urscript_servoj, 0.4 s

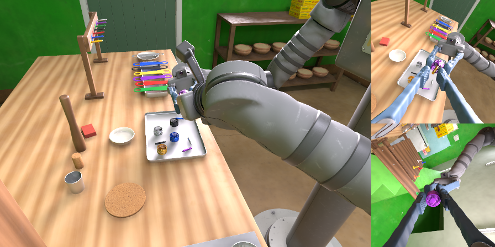R joints 17 15 4 87 -91 87 94, 579 -147 1007, 32 92 24, -92 24 29, 28. L joints 63 19 -58 81 -101 72 -53, 588 -107 1016, -1 -85 -52, -98 -10 18, 16. Camera 747 346 1308, -27 -76 -60, -95 32 2
servoj([0.2960, 0.2635, 0.0749, 1.5238, -1.5956, 1.5161, 1.6472]) # right
rq_move(197) # right
servoj([1.0943, 0.3357, -1.0044, 1.4185, -1.7624, 1.2613, -0.9327]) # left
rq_move(222) # left

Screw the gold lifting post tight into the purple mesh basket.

servoj([0.2941, 0.2648, 0.0723, 1.5237, -1.5866, 1.5090, 0.7446]) # right
rq_move(206) # right
servoj([1.0538, 0.2915, -0.9299, 1.3194, -1.6921, 1.3528, -0.1287]) # left
